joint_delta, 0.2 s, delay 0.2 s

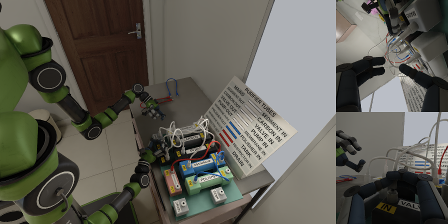R joints -35 -12 85 142 -36 -75, 489 63 942, 88 26 40, 22 -97 14, 0, tips 0 -6 125, 12 -2 125, -12 14 132. L joints 24 6 99 60 -89 -127, 516 169 990, 2 -100 -5, 71 5 -70, 26, tips 0 22 130, 12 -21 131, -12 -21 130. Torso joints 627. Base. Camera 250 -514 1757, 30 65 -70, 91 -41 1

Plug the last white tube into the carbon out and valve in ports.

R498503489509496492500t500518485i500493495m500475484 L500500499500500500499t500500500i500500500m500500500 B500500500
